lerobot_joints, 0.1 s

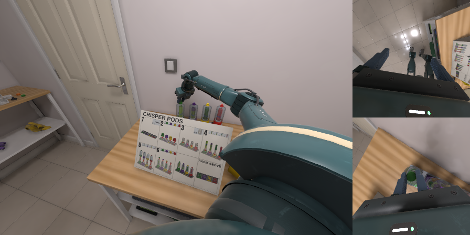R joints 70 61 -60 63 -110 68 10, 605 -540 203, 47 -10 -87, -20 -98 1, 24. L joints 129 42 -111 89 117 -97 43, 472 237 385, 0 0 -100, 0 -100 0, 110. Torso joints 427. Base. Head -41 36. Camera 94 -57 571, 61 -53 -58, -66 -75 0
{"right_j1.pos": 70.3, "right_j2.pos": 61.0, "right_j3.pos": -60.4, "right_j4.pos": 62.6, "right_j5.pos": -109.5, "right_j6.pos": 67.9, "right_j7.pos": 10.5, "right_grip.pos": 21, "left_j1.pos": 128.6, "left_j2.pos": 42.5, "left_j3.pos": -110.9, "left_j4.pos": 88.8, "left_j5.pos": 117.5, "left_j6.pos": -97.1, "left_j7.pos": 42.9, "left_grip.pos": 100, "t1.pos": 426.9, "forward.pos": 0.0, "left.pos": 0.0, "turn_left.pos": 0.0, "pan.pos": -41.0, "tilt.pos": 35.8}

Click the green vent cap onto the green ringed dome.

{"right_j1.pos": 69.5, "right_j2.pos": 60.4, "right_j3.pos": -60.6, "right_j4.pos": 61.6, "right_j5.pos": -109.5, "right_j6.pos": 67.1, "right_j7.pos": 10.1, "right_grip.pos": 13, "left_j1.pos": 128.4, "left_j2.pos": 42.1, "left_j3.pos": -110.9, "left_j4.pos": 88.4, "left_j5.pos": 117.5, "left_j6.pos": -97.2, "left_j7.pos": 42.8, "left_grip.pos": 100, "t1.pos": 426.6, "forward.pos": 0.0, "left.pos": 0.0, "turn_left.pos": 0.0, "pan.pos": -41.2, "tilt.pos": 35.8}
